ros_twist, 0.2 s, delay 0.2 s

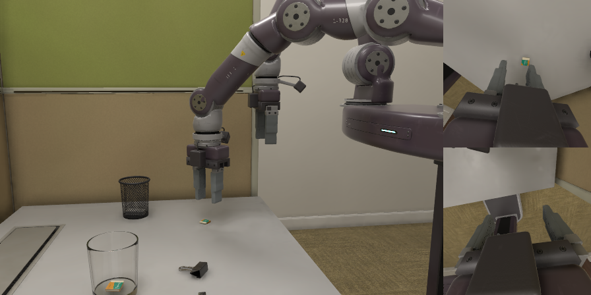R 326 -209 205, 0 0 -100, 0 -100 0, 94. L 488 -116 79, -1 0 -100, 70 -72 -1, 40. Camera 574 745 335, -13 -98 -16, -99 14 0

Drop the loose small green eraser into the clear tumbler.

right_twist: {linear: {x: 0.000, y: 0.000, z: 0.000}, angular: {x: 0.00, y: 0.00, z: 0.00}}
right_gripper: {position: 0.094}
left_twist: {linear: {x: 0.014, y: -0.024, z: -0.022}, angular: {x: 0.00, y: 0.02, z: 0.10}}
left_gripper: {position: 0.040}
